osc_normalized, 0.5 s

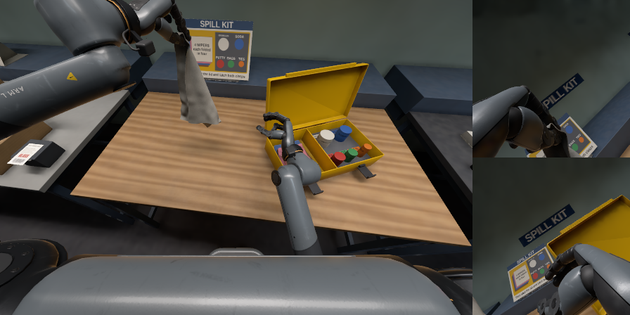R 546 -98 264, 60 78 -18, 79 -55 28, 31, tips 17 23 124, 26 71 125, 6 71 125, -13 40 67. L 610 137 500, 60 -29 -74, -66 33 -67, 0, tips 16 -38 125, 24 -51 125, 6 -51 126, -14 -43 56. Base. Head 0 55. Camera 122 0 655, 57 0 -82, 0 -100 0

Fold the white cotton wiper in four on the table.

[0.014, 0.136, -0.003, 0.054, 0.003, 0.023, 0.35, 0.000, 0.000, 0.000, 0.000, 0.000, 0.000, 0.000, 0.000, 0.000, 0.000, 0.000, 0.000, 0.049, 0.098, -0.029, 0.009, 0.001, 0.040, 1.00, 0.000, 0.000, 0.000, 0.000, 0.000, 0.000, 0.000, 0.000, 0.000, 0.000, 0.000, 0.000, 0.000, 0.000, 0.000, 0.000, 0.000]
